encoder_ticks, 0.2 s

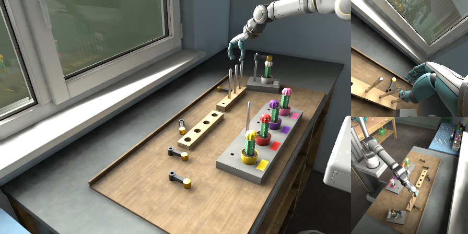R joints 28 38 9 72 -1 34 -7, 618 -201 198, 0 0 -100, 96 -26 0, 30, tips 13 19 104, 20 61 105, 6 61 105. Torso joints 536. Base. Camera 149 877 615, 51 -69 -52, -82 -57 -5
2365,2475,2146,2866,2033,2438,1972,30,13,19,104,20,61,105,6,61,105,536,0,0,2048

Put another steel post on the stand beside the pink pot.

2367,2485,2146,2886,2033,2408,1969,26,13,21,104,20,58,105,6,58,105,536,0,0,2048
